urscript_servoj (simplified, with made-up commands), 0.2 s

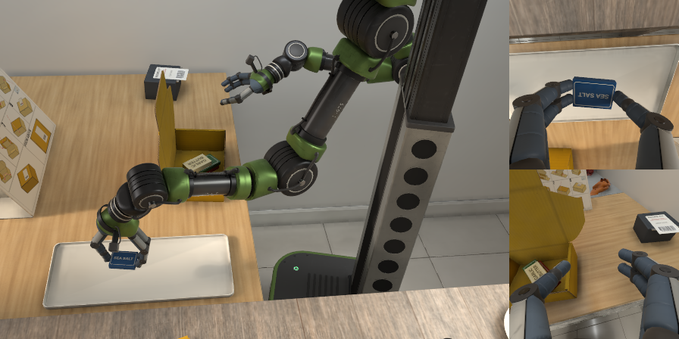R joints -4 -34 131 56 -51 47, 439 -121 170, 88 7 -47, 8 -100 0, 69, tips 0 -44 145, 12 43 147, -12 43 147. L joints 33 20 86 18 -70 152, 573 505 99, 1 0 -100, 99 11 1, 55, tips 0 35 145, 12 -37 147, -12 -37 146. Torso joints 721. Base. Camera 212 1328 1096, 7 -77 -64, -99 -13 5
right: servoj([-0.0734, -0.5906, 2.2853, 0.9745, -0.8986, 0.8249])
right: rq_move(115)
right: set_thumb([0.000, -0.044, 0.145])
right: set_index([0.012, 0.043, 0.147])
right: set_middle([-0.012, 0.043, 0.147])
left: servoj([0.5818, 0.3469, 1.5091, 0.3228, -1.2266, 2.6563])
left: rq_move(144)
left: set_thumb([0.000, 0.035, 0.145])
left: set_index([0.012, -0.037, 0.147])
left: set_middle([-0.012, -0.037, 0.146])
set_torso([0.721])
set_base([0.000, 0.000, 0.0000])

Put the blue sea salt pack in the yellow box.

right: servoj([-0.0723, -0.5909, 2.2853, 0.9755, -0.8993, 0.8237])
right: rq_move(114)
left: servoj([0.5536, 0.2335, 1.7138, 0.3664, -1.3466, 2.6060])
left: rq_move(174)
left: set_thumb([0.000, 0.027, 0.144])
left: set_index([0.012, -0.030, 0.146])
left: set_middle([-0.012, -0.028, 0.145])
set_base([0.000, 0.000, 0.0001])
